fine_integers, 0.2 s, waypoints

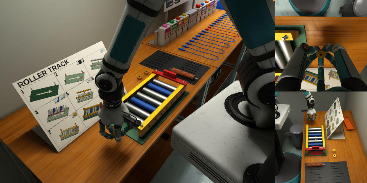R 382 249 74, 0 0 -100, 67 75 0, 22, tips 0 -20 146, 19 -6 146, 11 15 146, -11 15 146, -19 -6 146. Base. Camera -41 501 662, 60 -50 -63, -65 -76 -1
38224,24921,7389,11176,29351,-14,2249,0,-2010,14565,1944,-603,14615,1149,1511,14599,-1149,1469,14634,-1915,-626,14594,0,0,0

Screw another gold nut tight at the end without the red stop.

37766,23621,9707,5506,30925,-28,820,0,-1136,14146,444,-303,13815,254,397,13836,-150,369,13834,-601,-247,13874,46,80,8
